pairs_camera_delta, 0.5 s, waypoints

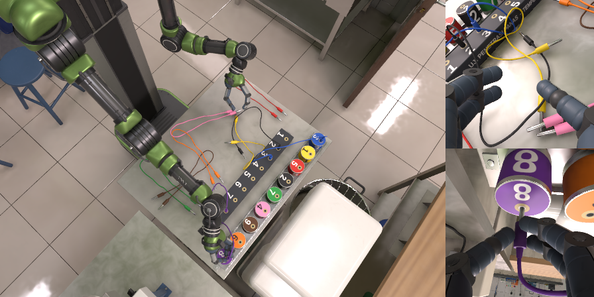R 13 405 1193, 38 71 59, 59 -68 44, 7, tips 0 -14 146, 12 8 147, -12 13 147. L 71 -186 1404, 17 96 22, -92 8 37, 36, tips 0 27 145, 12 -26 146, -12 -26 147. Base. Camera 1369, 1 -33 -94

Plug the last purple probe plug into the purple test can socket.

R: position x=-4 y=+1 z=+1 grip=-7 thumb thumb_x=+0 thumb_y=+13 thumb_z=-5 index index_x=+0 index_y=-10 index_z=-4 middle middle_x=+0 middle_y=-11 middle_z=-4 | L: position x=+0 y=+0 z=+0 rotation rx=-0.1 ry=+0.0 rz=+0.1 grip=+1 thumb thumb_x=+0 thumb_y=+0 thumb_z=+0 index index_x=+0 index_y=+1 index_z=+0 middle middle_x=+0 middle_y=+0 middle_z=+0 | base forward=+0 left=+0 turn_left=+0.0
